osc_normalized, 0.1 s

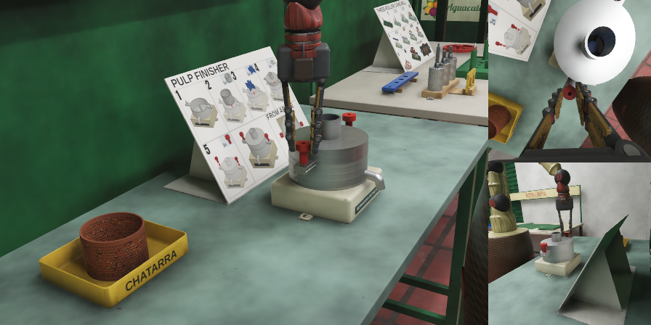R 495 -116 171, 1 0 -100, -98 -22 -1, 27. Base. Camera 311 825 510, 29 -88 -37, -96 -29 -5

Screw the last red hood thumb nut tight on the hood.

[0.000, 0.000, 0.000, -0.001, 0.000, -0.334, 0.74, 0.000, 0.000, 0.000]
